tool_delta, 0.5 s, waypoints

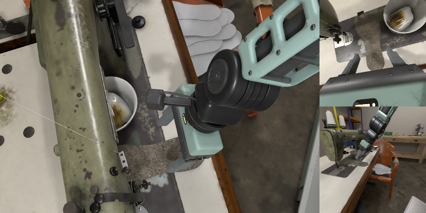R -74 624 170, -53 84 -13, -20 3 98, 78. Camera 1455, -13 92 36, 99 14 0

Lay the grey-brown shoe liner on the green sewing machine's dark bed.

R491500465500499500500
